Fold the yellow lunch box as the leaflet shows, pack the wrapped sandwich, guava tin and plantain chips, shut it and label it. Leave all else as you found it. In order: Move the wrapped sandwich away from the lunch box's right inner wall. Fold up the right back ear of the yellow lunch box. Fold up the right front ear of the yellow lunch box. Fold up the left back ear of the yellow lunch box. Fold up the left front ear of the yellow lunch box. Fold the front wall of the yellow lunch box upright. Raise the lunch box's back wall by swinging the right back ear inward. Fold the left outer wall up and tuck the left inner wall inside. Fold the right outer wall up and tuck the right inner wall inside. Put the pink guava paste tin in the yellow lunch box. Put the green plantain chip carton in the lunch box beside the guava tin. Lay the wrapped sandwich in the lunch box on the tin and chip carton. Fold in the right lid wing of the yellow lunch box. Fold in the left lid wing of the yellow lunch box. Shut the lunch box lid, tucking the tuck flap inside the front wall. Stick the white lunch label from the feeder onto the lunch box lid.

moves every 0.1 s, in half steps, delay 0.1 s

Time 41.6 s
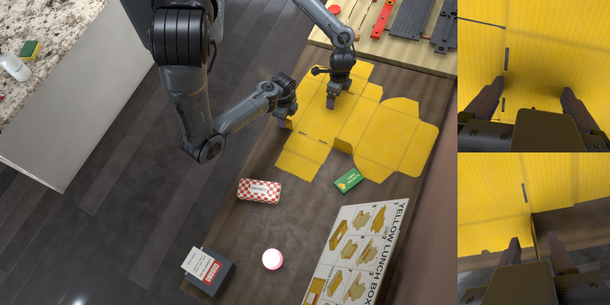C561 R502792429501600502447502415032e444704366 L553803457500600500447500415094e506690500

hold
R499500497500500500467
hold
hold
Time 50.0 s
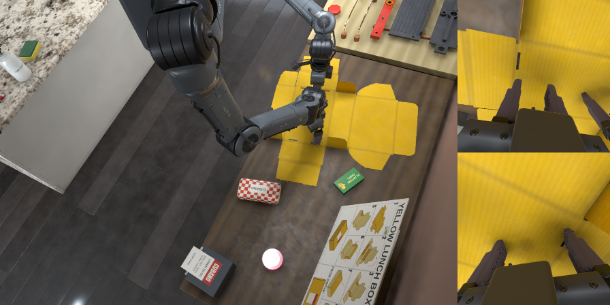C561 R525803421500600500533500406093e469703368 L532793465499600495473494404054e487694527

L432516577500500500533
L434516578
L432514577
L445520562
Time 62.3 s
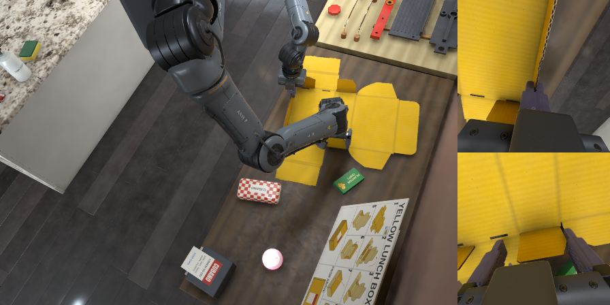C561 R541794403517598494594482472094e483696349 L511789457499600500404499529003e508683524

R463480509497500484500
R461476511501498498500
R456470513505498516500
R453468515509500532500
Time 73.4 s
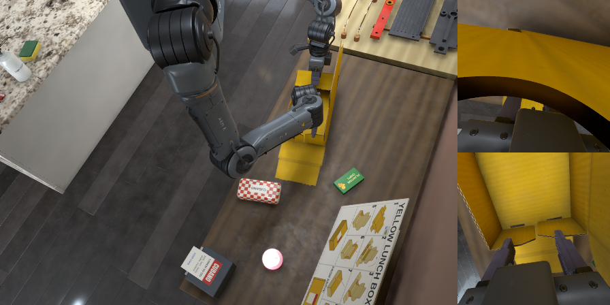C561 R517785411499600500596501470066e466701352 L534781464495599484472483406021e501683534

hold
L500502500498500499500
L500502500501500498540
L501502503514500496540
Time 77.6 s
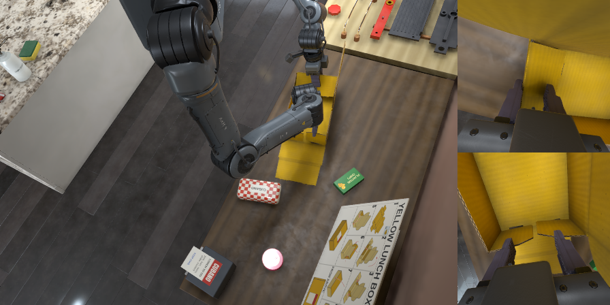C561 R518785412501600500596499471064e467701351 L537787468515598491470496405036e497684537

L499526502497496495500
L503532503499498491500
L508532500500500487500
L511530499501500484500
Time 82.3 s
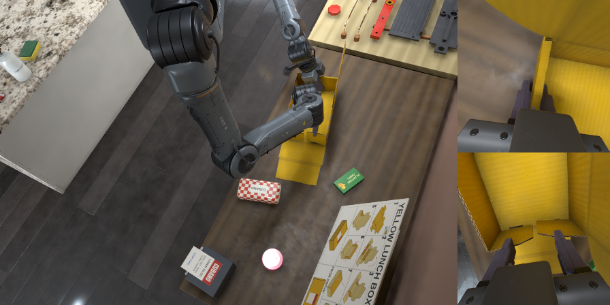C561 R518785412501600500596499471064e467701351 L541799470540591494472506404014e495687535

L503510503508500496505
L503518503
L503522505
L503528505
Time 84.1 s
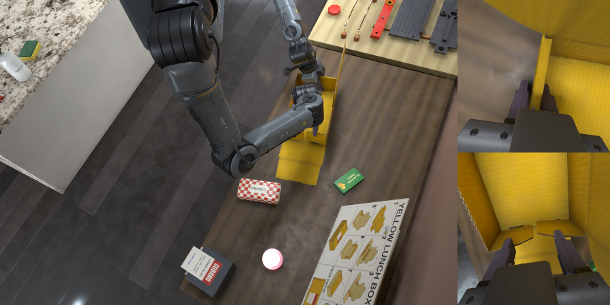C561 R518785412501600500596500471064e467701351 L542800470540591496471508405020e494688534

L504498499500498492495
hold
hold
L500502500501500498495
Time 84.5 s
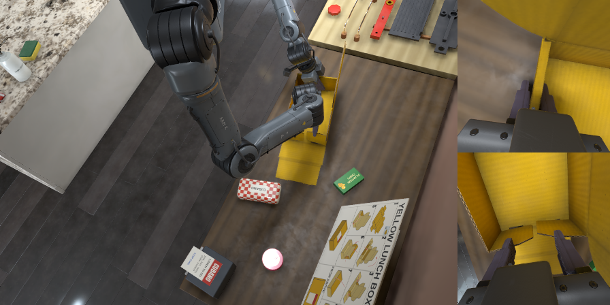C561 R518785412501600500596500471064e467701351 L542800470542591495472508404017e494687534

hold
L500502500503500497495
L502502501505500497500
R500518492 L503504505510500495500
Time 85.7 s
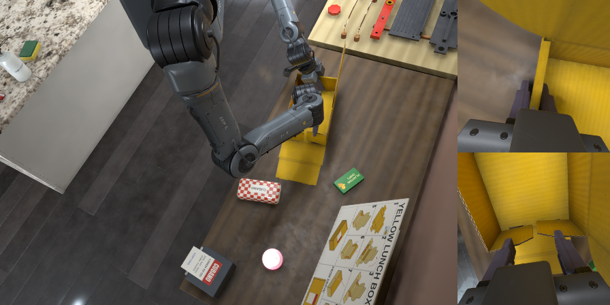C561 R518785412501600500596499471064e467700351 L542800470543590497472510405018e494688533

hold
hold
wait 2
R497494484499516502494 L499526502503500499490e506506481
R493472475499532502500 L499522497496500501500
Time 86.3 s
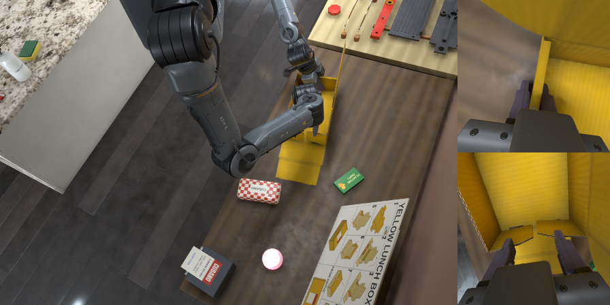C561 R518785412500600500595500470064e466701351 L542800470543590497472510404018e494688533

R491468470499538502500 L497518495492500504500
R487478467500538500500 L496514492490502505500
R487492460502538501500 L497512495496502501495
R487500456502538501500
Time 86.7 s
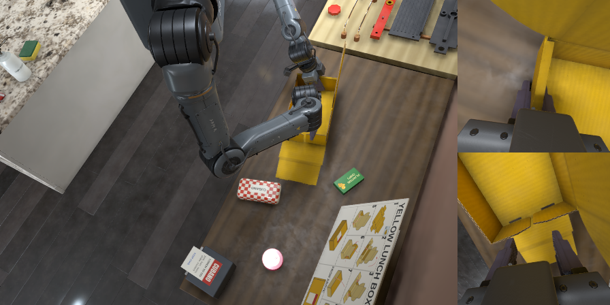C561 R516780405500600500583500444058e455702352 L541801470539592489472501404014e494687535

R486502458502538501500
R486502458502536501500
R487502460502536501500
R485502460501536503500
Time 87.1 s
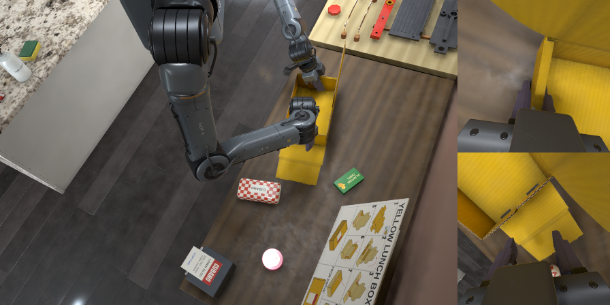C561 R514780396500600502564502423058e446701350 L541801470539592490472501404014e494687535

R485502460502536501500
R487504460500538500500
R489510461500538500500
R489514467502536501500
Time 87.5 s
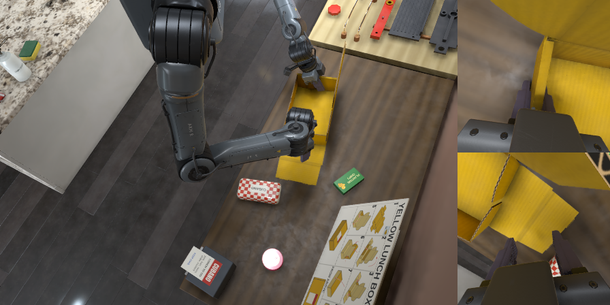C561 R511780388500600503539503408058e438699350 L541801470539592490472501404014e494687534

R489520469502536501500
R491526474502536501500
R493530477502536501500
R493534481502538501500
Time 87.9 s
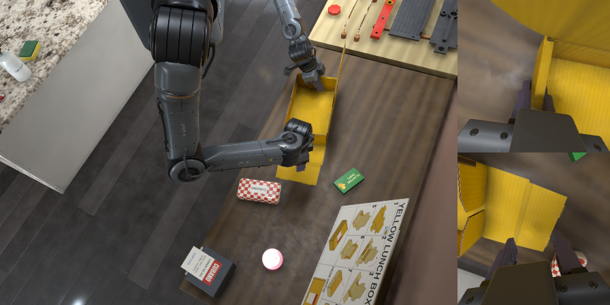C561 R509785382500600505512505401058e434698349 L541801470539592490472501404014e494687534

R493538481502538501500
R493538481502536501500
R493538483500536500500
R492536485500534500500
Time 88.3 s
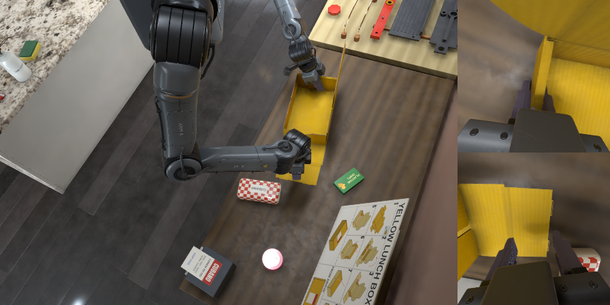C561 R508793378501600507484507402058e433698351 L541801470539592490472501404014e494687534

R495522488500520500500
R500506494500506500500
R501500498
R498500499500500500500
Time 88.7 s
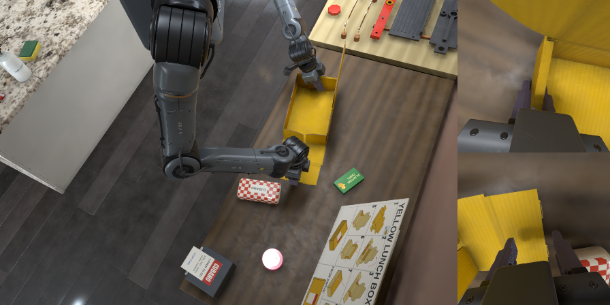C561 R508797376502600507471507404058e432699352 L541801470539592490472501404014e494687534

hold
hold
R500500500
hold
hold
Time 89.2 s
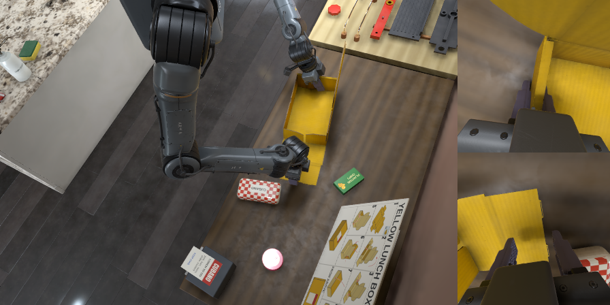C561 R507797377502600507471507404058e432699352 L541801470539592490472501404014e494687534

R498500499
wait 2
R503522503
R506540508
R506532508
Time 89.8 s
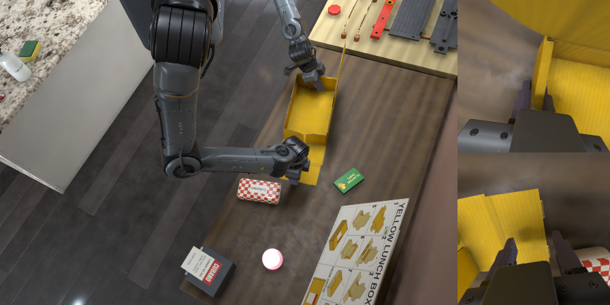C561 R508800377502600507471507404058e435699352 L541801470539592490472501404014e494687534

R502514507
R502504507
R503502511
hold
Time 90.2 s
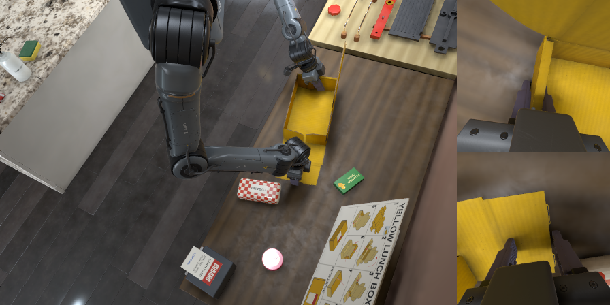C561 R509803379502600506471506404058e437700353 L541801470539592490472501404014e494687535

R500500506
R500494506
R500488506
R501480509
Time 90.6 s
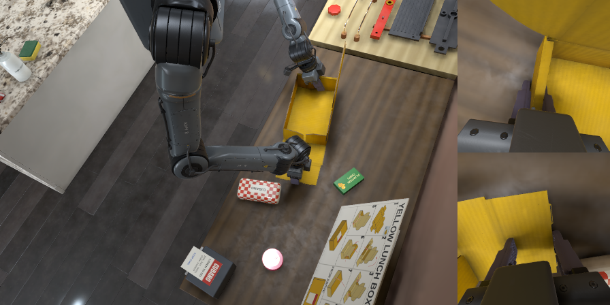C561 R509802379501600506471506404059e436700353 L541801470539592490472501404014e494687535

R503472511
R503468518
R505464523e492500506
R509462532
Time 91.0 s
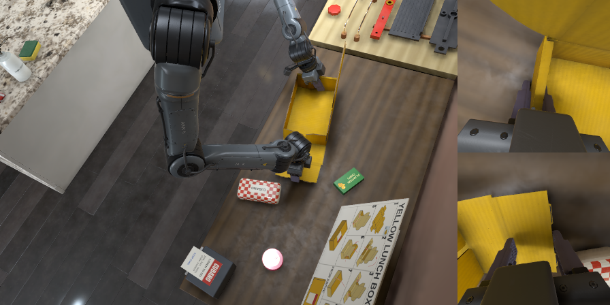C561 R509796380501600505471505404059e434700354 L541801470539592490472501404014e494687535

R512460542504500499500
R516462557509500497500
R520468569516500495500
R521478574521500494500
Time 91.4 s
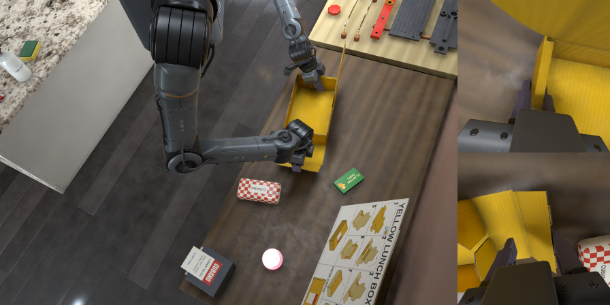C561 R512788389502600508471508405058e433701360 L541801470539592490472501404014e494687535

R520486563521500492500
R501490504514500494500
R480490437509500497500
R469506406508500496500e474490488
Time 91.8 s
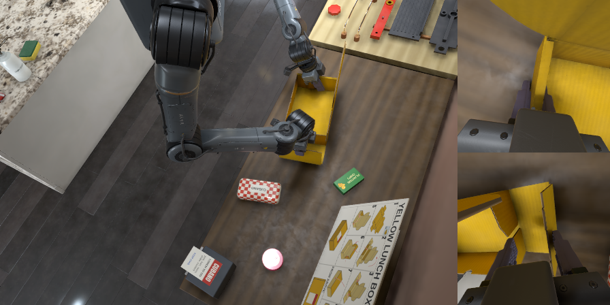C561 R513784392506598521471522407058e430701366 L541801470539592490472501404014e494687535

R471530413507500498500
R483562453507500498500
R500580500
R511548537497500501500
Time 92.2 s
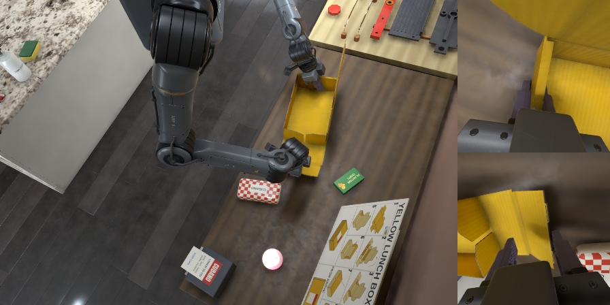C561 R509794382508596526472527408058e431700361 L541801470539592490472501404014e494687535

R519502558491500501500
R523490572484500505500
R521496567477500507500
R513486540481500507500
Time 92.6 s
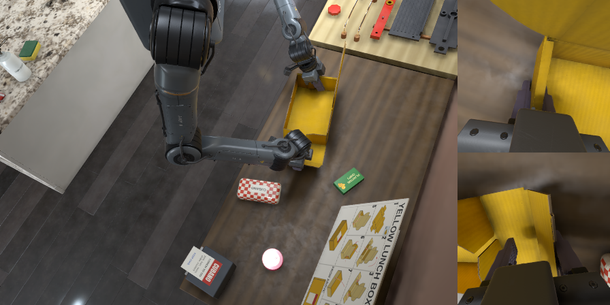C561 R514796394505598517471518406058e436702363 L542801470539592490472501404014e494687534

R503476516491500503500
R503464516
R507454525
R511450537504500499500
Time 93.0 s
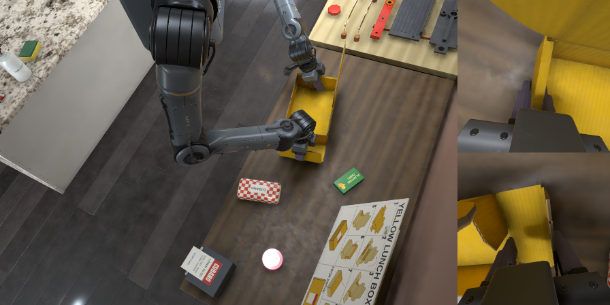C561 R515790399502599510471510405059e436702364 L542801470539592490472501404014e494687535

R513452546508500496500
R515462553508500496500
R517476558507500498500
R517492558507500498500
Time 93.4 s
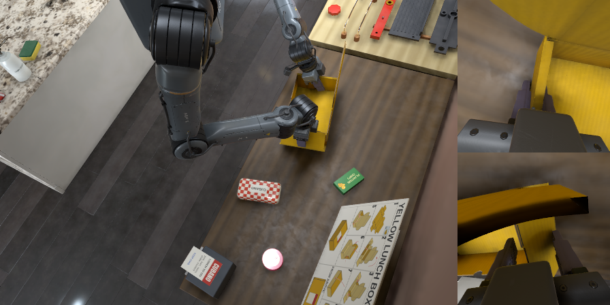C561 R518781411504599514471514405058e436703370 L542801470539592490472501404014e494687535

R517506553
R510510535504500499500
R504508514504500499460
R499510502503500499460
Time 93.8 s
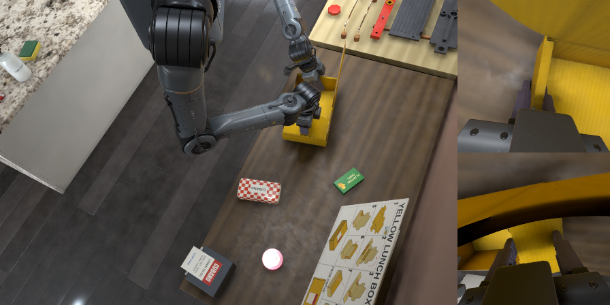C561 R521780418504599515471516406059e440703372 L542801470539592490472501404014e494687534

R498510499503500499460
hold
R498512499505500497460
R499518502507500498461
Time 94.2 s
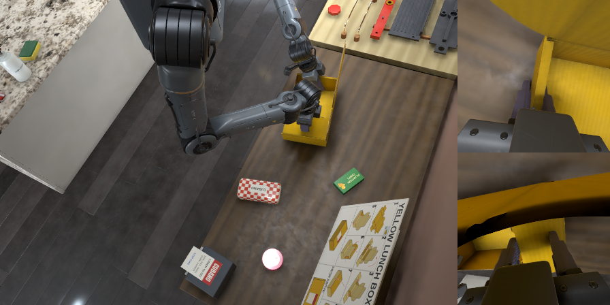C561 R521779418504599513471514405040e441703371 L542801470539592490472501404014e494687535

hold
hold
hold
hold
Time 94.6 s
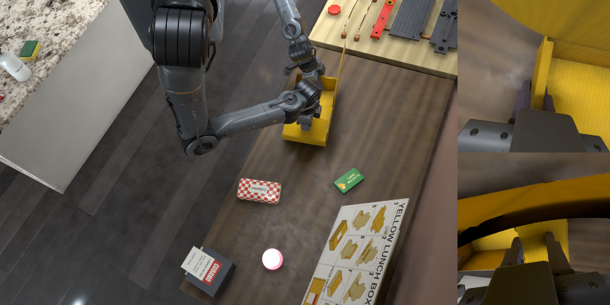C561 R521779418503599513471513405038e441703370 L542801470539592490472501404014e494687535

hold
hold
hold
hold
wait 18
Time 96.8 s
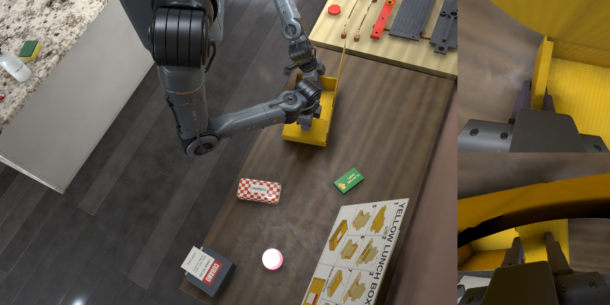C561 R521779417503599512471513405036e441703370 L542801470539592490472501404014e494687535

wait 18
R500516506507500498513
R501514504496500501500
R498512499484500505500
R496512492486500504500
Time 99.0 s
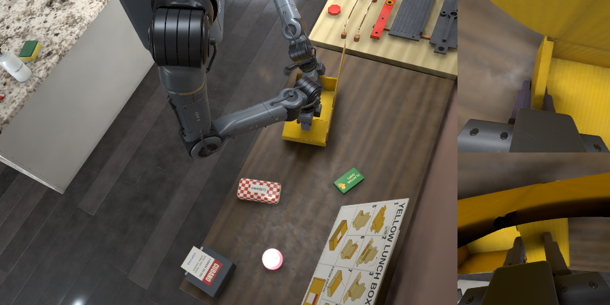C561 R520780416500600500471500404024e446704367 L542801470539592490472501404014e494687535

R493510483495500503500
R493510483
R495510488
R495506490
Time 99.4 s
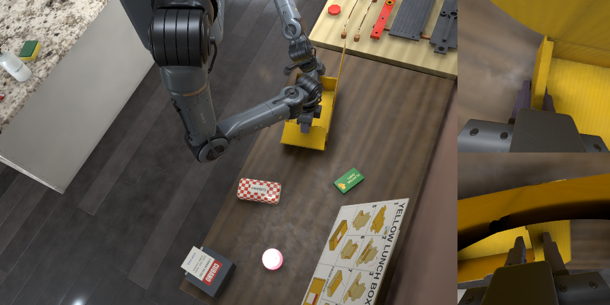C561 R519781414499600499471499404044e447704365 L542801470539592490472501404014e494687535

R497502495503500499500
hold
hold
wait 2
R498460499
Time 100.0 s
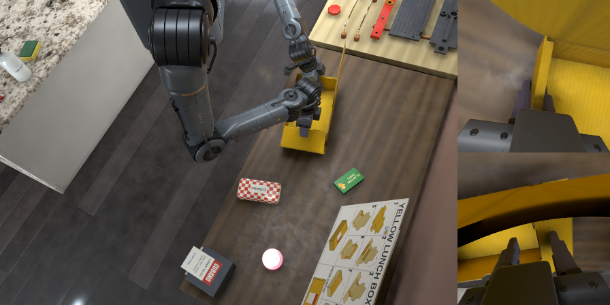C561 R519781413500600500471500404049e446704365 L542801470539592490472501404014e494687535

R497422497500500500509
R494422486503500499500
R491440470504500499500
R481466446509500499500
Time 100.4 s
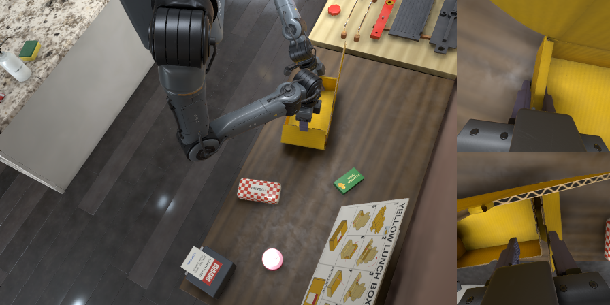C561 R518765410500600502471502404056e438703368 L542801470539592490472501404014e494687534

R477492428514500496500
R476518438509500497500
R485536462505500497500
R497550482
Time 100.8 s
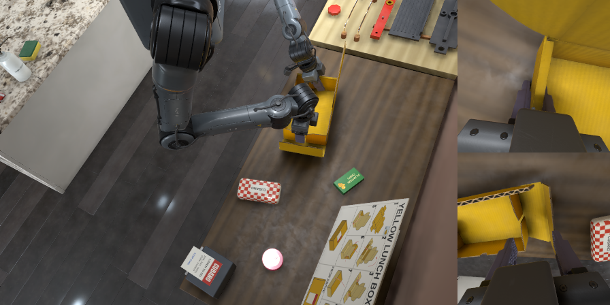C561 R514767399502600510471510405058e426700375 L542801470539592490472501404014e494687535

R498556493
R499552496
R500544500
R503526511
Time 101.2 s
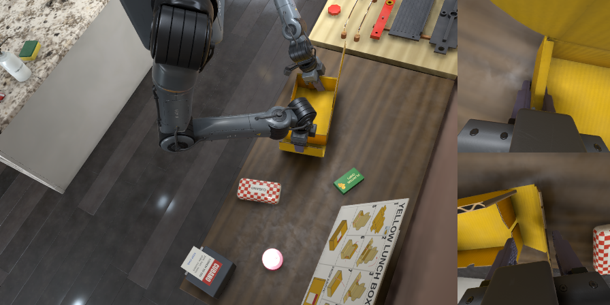C561 R514778397503599510471510405058e429700371 L542801470539592490472501404014e494687535

R505508523
R508502528
R511500531
R514500548505500497500e521506507
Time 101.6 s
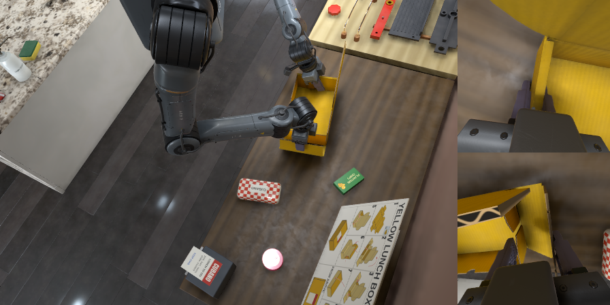C561 R516780403503599510471510405058e432702370 L542801470539592490472501404014e494687535

R521500565511500497500e523506520
R521506567511500497500e526506523
R518510556e526506517
R509508530503500499500e516504509
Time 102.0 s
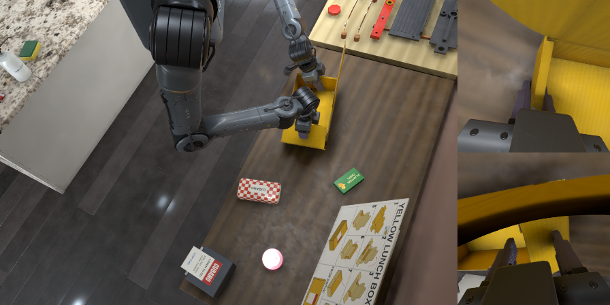C561 R520781417504599516471516406058e438703374 L542801470539592490472501404014e494687534

hold
hold
R499502497500500500460
R499502497500500500460
